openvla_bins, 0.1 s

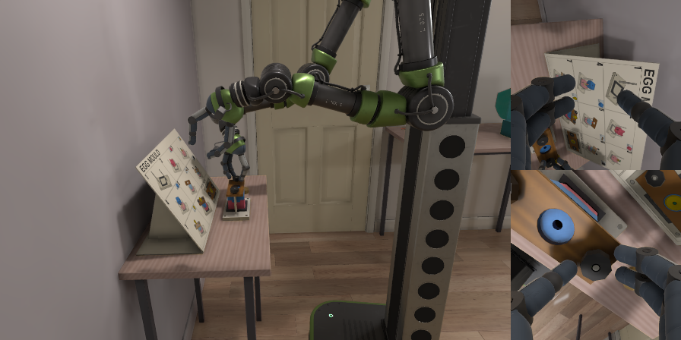R -69 20 1243, 4 94 34, -73 -21 65, 35, tips 0 -26 145, 12 25 146, -12 26 147. L -128 -60 853, -52 78 34, -84 -54 -3, 39, tips 0 29 146, 12 -27 147, -12 -27 147. Camera 1362, -4 -94 -35

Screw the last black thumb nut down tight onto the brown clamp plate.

128 129 129 128 128 128 61 128 130 128 128 126 128 128 125 128 128 128 128 128 128 128 79 128 128 128 128 128 128 128 128 128
